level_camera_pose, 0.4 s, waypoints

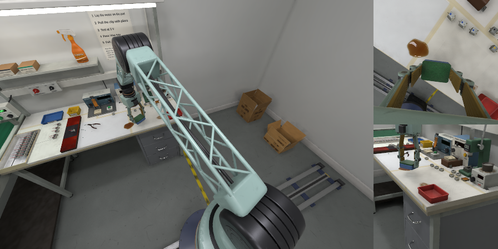R -418 822 837, 1 100 0, 62 -1 79, 89. Camera 896, 0 74 68, 100 0 0
R396706459501600500562499579089

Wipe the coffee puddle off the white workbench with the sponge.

R392710458500600500562500579079
